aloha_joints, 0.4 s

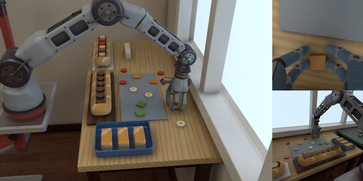R joints -3 54 76 -1 58 -96, 924 25 18, -13 -2 -99, -17 99 0, 34, tips 18 -25 147, 18 25 147, -18 26 147, -18 -25 147. Torso joints 427. Base. Camera 651 -1032 779, 8 84 -54, 100 -9 0
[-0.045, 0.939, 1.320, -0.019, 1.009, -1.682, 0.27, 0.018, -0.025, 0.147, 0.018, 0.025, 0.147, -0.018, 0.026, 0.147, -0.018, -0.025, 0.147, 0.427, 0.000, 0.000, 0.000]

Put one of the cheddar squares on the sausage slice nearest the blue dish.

[-0.045, 0.942, 1.318, -0.019, 1.011, -1.683, 0.26, 0.018, -0.025, 0.147, 0.018, 0.024, 0.146, -0.018, 0.024, 0.146, -0.018, -0.023, 0.146, 0.427, 0.000, 0.000, 0.000]
